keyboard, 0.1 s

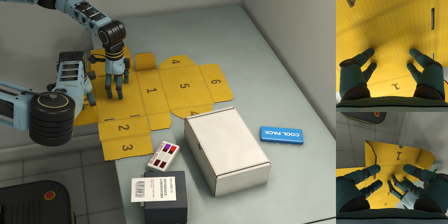R -281 909 1067, -8 89 46, -37 -45 81, 40, tips 19 -28 112, 19 28 112, -19 28 112, -19 -28 112. L -183 986 1192, 0 100 0, 15 0 99, 72, tips 19 44 131, 19 -44 131, -19 -44 131, -19 43 131. Base. Camera 1003, -1 68 73, 100 1 0

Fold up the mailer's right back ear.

R> d19 r1 s9 k2 e1 x1
